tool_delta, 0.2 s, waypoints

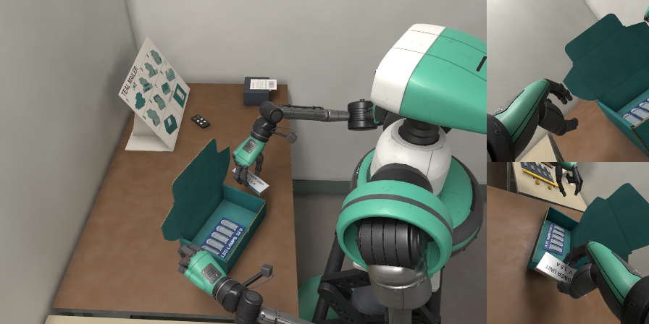R 5 902 830, 1 100 -1, -72 0 -69, 36, tips 15 18 124, 23 69 125, 6 69 126, -10 43 56, -22 42 51. L -150 889 527, -52 70 49, 52 72 -46, 39, tips 15 -20 124, 24 -74 125, 7 -74 126, -10 -40 66, -21 -39 60. Base. Camera 1028, -1 71 71, 100 2 0

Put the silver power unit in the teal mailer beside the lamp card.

R509540501500500481485t501527493i499487497m500486495r500500500l500500500 L500500500500500500500t500500500r500500500l500500500 B500500500
